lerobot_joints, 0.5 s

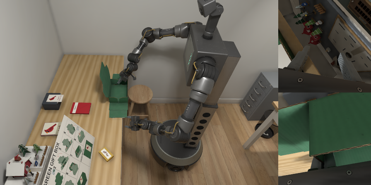R joints 72 19 -114 78 -31 -37 131, 644 -137 836, 57 8 -82, -14 99 0, 2. L joints 16 38 -68 82 16 -10 100, 520 222 748, 77 -40 -50, -10 70 -71, 65. Torso joints 846. Base. Camera 399 1097 1976, 3 -70 -71, -99 -10 5
{"right_j1.pos": 71.9, "right_j2.pos": 18.6, "right_j3.pos": -114.4, "right_j4.pos": 77.8, "right_j5.pos": -31.0, "right_j6.pos": -36.6, "right_j7.pos": 131.1, "right_grip.pos": 2, "left_j1.pos": 16.4, "left_j2.pos": 38.1, "left_j3.pos": -68.2, "left_j4.pos": 81.6, "left_j5.pos": 16.1, "left_j6.pos": -9.5, "left_j7.pos": 100.4, "left_grip.pos": 59, "t1.pos": 846.3, "forward.pos": 0.0, "left.pos": 0.0, "turn_left.pos": 0.0}

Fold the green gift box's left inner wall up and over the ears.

{"right_j1.pos": 71.9, "right_j2.pos": 18.6, "right_j3.pos": -114.4, "right_j4.pos": 77.9, "right_j5.pos": -31.1, "right_j6.pos": -36.6, "right_j7.pos": 131.1, "right_grip.pos": 0, "left_j1.pos": 16.8, "left_j2.pos": 41.4, "left_j3.pos": -66.9, "left_j4.pos": 89.2, "left_j5.pos": 14.5, "left_j6.pos": -14.4, "left_j7.pos": 100.6, "left_grip.pos": 59, "t1.pos": 846.3, "forward.pos": 0.1, "left.pos": 0.0, "turn_left.pos": 0.0}
